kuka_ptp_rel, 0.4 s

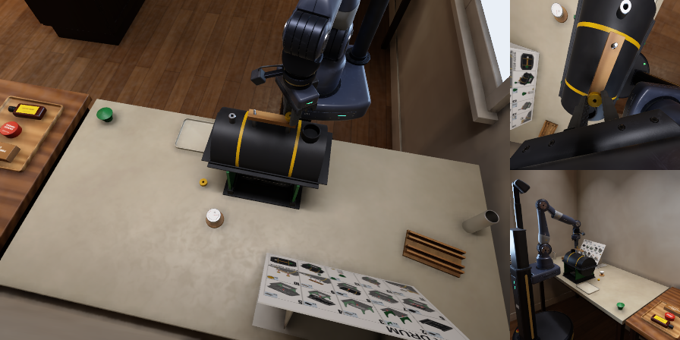R joints 22 6 106 0 68 42, 345 -115 1064, 0 1 -100, -91 -43 0, 25. Torso joints 521. Base. Camera 799 -197 1630, -47 0 -88, -3 100 1

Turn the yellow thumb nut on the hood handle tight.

PTP_REL {A1 0.27, A2 -0.02, A3 0.04, A4 0.19, A5 -0.02, A6 47.33}
GRIP(12.4)
